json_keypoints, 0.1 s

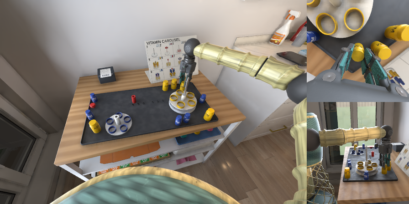R 835 15 881, 0 0 -100, 53 85 0, 31. Camera 128 23 1372, 67 20 -71, 29 -96 0
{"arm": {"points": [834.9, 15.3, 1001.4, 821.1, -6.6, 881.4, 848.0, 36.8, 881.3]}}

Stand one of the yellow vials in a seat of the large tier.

{"arm": {"points": [833.9, 15.7, 1014.1, 822.3, -2.3, 894.1, 844.7, 33.3, 894.0]}}
